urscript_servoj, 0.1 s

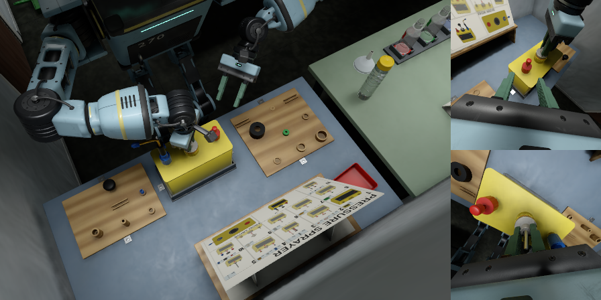R joints 132 30 -103 106 102 -81 30, 472 -104 232, -1 1 -100, 70 -72 -2, 19. L joints 138 50 -110 140 53 -39 57, 428 54 288, 45 -64 -62, -82 -57 0, 46. Torso joints 396. Base. Camera 895 -215 1141, -35 20 -92, 49 87 0
servoj([2.3123, 0.5165, -1.7904, 1.8433, 1.7791, -1.4201, 0.5173]) # right
rq_move(212) # right
servoj([2.4136, 0.8647, -1.9201, 2.4436, 0.9256, -0.6727, 0.9990]) # left
rq_move(148) # left
set_torso([0.396])
set_base([0.000, 0.000, 0.0000])

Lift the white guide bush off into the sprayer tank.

servoj([2.3203, 0.5173, -1.7828, 1.8412, 1.7894, -1.4300, 0.5149]) # right
rq_move(230) # right
servoj([2.4135, 0.8650, -1.9206, 2.4430, 0.9265, -0.6730, 0.9993]) # left
set_base([0.000, 0.000, 0.0001])
